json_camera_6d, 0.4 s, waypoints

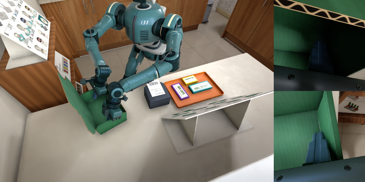R -250 35 866, -39 64 66, -55 -74 39, 0. L -143 171 758, -23 84 49, 59 52 -62, 0. Base. Camera 717, -4 -63 -78
{"right": {"position": [-0.250, 0.035, 0.866], "rotation": [-0.740, 0.205, -0.641, -0.546, -0.740, 0.392], "gripper": 0.000}, "left": {"position": [-0.143, 0.171, 0.758], "rotation": [0.775, -0.145, 0.615, 0.589, 0.517, -0.620], "gripper": 0.000}, "base": [0.000, 0.000, 0.000]}

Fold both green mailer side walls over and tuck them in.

{"right": {"position": [-0.257, 0.033, 0.874], "rotation": [-0.743, 0.209, -0.636, -0.538, -0.752, 0.381], "gripper": 0.000}, "left": {"position": [-0.134, 0.179, 0.751], "rotation": [0.766, -0.156, 0.624, 0.604, 0.504, -0.617], "gripper": 0.000}, "base": [0.000, 0.000, 0.000]}
